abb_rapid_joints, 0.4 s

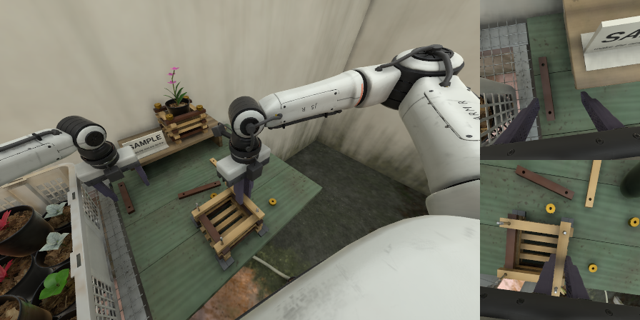R joints 107 45 -108 120 -83 78 60, 383 -171 898, 1 0 -100, 22 -98 0, 19. L joints 89 22 -96 70 80 -78 -117, 610 144 856, 20 5 -98, 22 -98 0, 89. Torso joints 328. Base. Camera 144 -38 1302, 65 -33 -68, -45 -89 0
T_ROB_R: MoveAbsJ [106.6,45.1,-108.2,120.2,-83.2,78.4,60.1], vmax, fine, tool0;
T_ROB_R: g_MoveTo 18.9;
T_ROB_L: MoveAbsJ [88.6,22.2,-96.0,70.3,80.4,-77.9,-117.4], vmax, fine, tool0;
T_ROB_L: g_MoveTo 88.7;
Set_torso [327.8];
Set_base [0.0,0.0,0.0];

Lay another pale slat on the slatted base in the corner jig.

T_ROB_R: MoveAbsJ [105.2,44.9,-109.0,120.2,-84.9,77.3,60.8], vmax, fine, tool0;
T_ROB_R: g_MoveTo 33.9;
